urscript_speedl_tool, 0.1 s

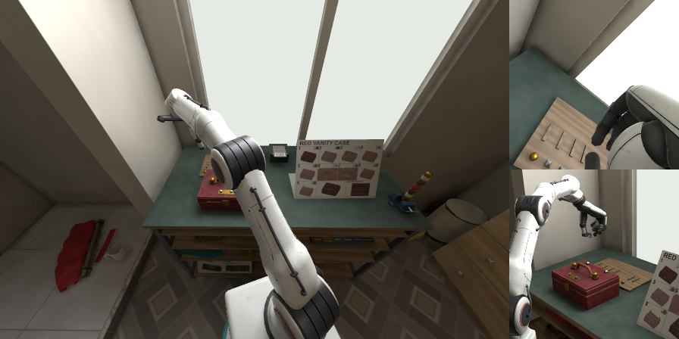R -253 512 736, 12 99 -9, 9 8 99, 2, tips 24 50 155, 26 84 156, 9 61 105, -14 57 94, -30 55 85. Base. Camera 708, 0 68 74, 100 0 0

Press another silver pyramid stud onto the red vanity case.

speedl(in_tool([0.032, 0.016, 0.225, 0.02, -0.12, -0.04]), a=5)
rq_move(252)
set_thumb([0.000, 0.000, 0.000])
set_index([0.000, 0.000, 0.000])
set_middle([0.000, 0.000, 0.000])
set_ring([0.000, 0.000, 0.000])
set_little([0.000, 0.000, 0.000])
set_base([0.000, 0.000, 0.00])
